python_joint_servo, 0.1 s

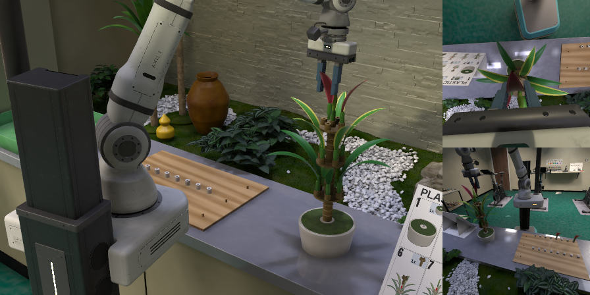R joints 42 21 88 -3 77 148, 436 -358 489, -11 3 -99, 16 99 1, 29. Torso joints 484. Base. Camera -988 -831 999, 80 44 -41, 47 -88 -2
arm.servo_j([0.738, 0.362, 1.531, -0.054, 1.346, 2.583])
arm.gripper.move(0.029)
torso.move(0.484)
base.move(0.000, 0.000, 0.000)

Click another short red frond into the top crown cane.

arm.servo_j([0.744, 0.371, 1.523, -0.062, 1.341, 2.595])
arm.gripper.move(0.000)
